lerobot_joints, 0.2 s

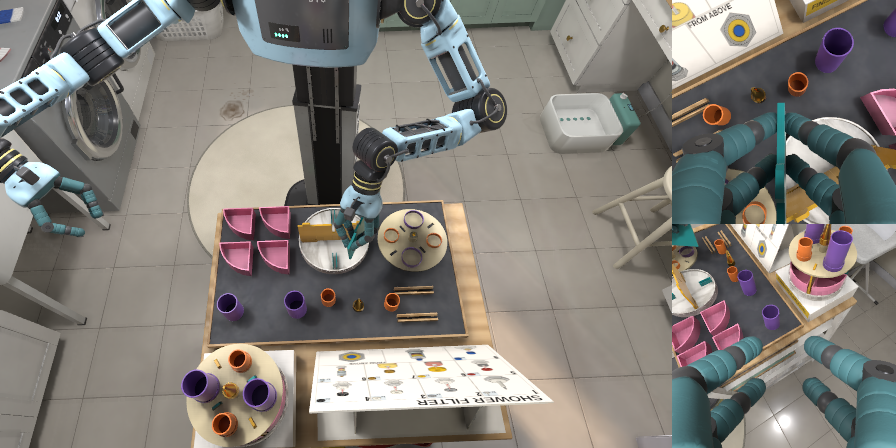R joints 59 50 -31 61 97 -92 24, 594 -338 361, 25 66 -71, 93 -36 0, 30, tips 19 -23 131, 19 23 131, -19 23 131, -19 -23 131. L joints 25 42 -40 122 34 -85 123, 483 162 211, 46 -11 -88, -29 -96 -3, 0, tips 19 5 131, 19 -9 131, -19 -9 131, -19 6 130. Torso joints 882. Base. Camera 886 197 1034, -47 -8 -88, -15 99 -1
{"right_j1.pos": 59.1, "right_j2.pos": 49.6, "right_j3.pos": -30.6, "right_j4.pos": 61.1, "right_j5.pos": 97.1, "right_j6.pos": -91.9, "right_j7.pos": 24.2, "right_grip.pos": 27, "right_thumb_x.pos": 18.6, "right_thumb_y.pos": -23.2, "right_thumb_z.pos": 131.2, "right_index_x.pos": 18.6, "right_index_y.pos": 22.7, "right_index_z.pos": 131.3, "right_middle_x.pos": -18.6, "right_middle_y.pos": 22.8, "right_middle_z.pos": 131.3, "right_ring_x.pos": -18.6, "right_ring_y.pos": -22.8, "right_ring_z.pos": 131.3, "left_j1.pos": 25.4, "left_j2.pos": 42.4, "left_j3.pos": -39.8, "left_j4.pos": 121.9, "left_j5.pos": 33.7, "left_j6.pos": -85.1, "left_j7.pos": 123.1, "left_grip.pos": 0, "left_thumb_x.pos": 18.6, "left_thumb_y.pos": 5.3, "left_thumb_z.pos": 130.6, "left_index_x.pos": 18.6, "left_index_y.pos": -9.3, "left_index_z.pos": 130.7, "left_middle_x.pos": -18.6, "left_middle_y.pos": -8.5, "left_middle_z.pos": 130.6, "left_ring_x.pos": -18.6, "left_ring_y.pos": 6.3, "left_ring_z.pos": 130.3, "t1.pos": 881.6, "forward.pos": 0.0, "left.pos": 0.0, "turn_left.pos": 0.0}

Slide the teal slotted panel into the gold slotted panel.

{"right_j1.pos": 59.1, "right_j2.pos": 49.6, "right_j3.pos": -30.6, "right_j4.pos": 61.1, "right_j5.pos": 97.1, "right_j6.pos": -91.9, "right_j7.pos": 24.2, "right_grip.pos": 27, "right_thumb_x.pos": 18.6, "right_thumb_y.pos": -22.6, "right_thumb_z.pos": 131.6, "right_index_x.pos": 18.6, "right_index_y.pos": 23.0, "right_index_z.pos": 131.4, "right_middle_x.pos": -18.6, "right_middle_y.pos": 22.8, "right_middle_z.pos": 131.4, "right_ring_x.pos": -18.6, "right_ring_y.pos": -22.9, "right_ring_z.pos": 131.3, "left_j1.pos": 24.7, "left_j2.pos": 31.7, "left_j3.pos": -47.0, "left_j4.pos": 124.3, "left_j5.pos": 12.2, "left_j6.pos": -96.3, "left_j7.pos": 145.5, "left_grip.pos": 0, "left_thumb_x.pos": 18.6, "left_thumb_y.pos": -14.0, "left_thumb_z.pos": 119.3, "left_index_x.pos": 18.6, "left_index_y.pos": 20.0, "left_index_z.pos": 112.1, "left_middle_x.pos": -18.6, "left_middle_y.pos": 20.7, "left_middle_z.pos": 111.1, "left_ring_x.pos": -18.6, "left_ring_y.pos": -20.6, "left_ring_z.pos": 112.1, "t1.pos": 881.7, "forward.pos": -0.1, "left.pos": 0.0, "turn_left.pos": 0.0}
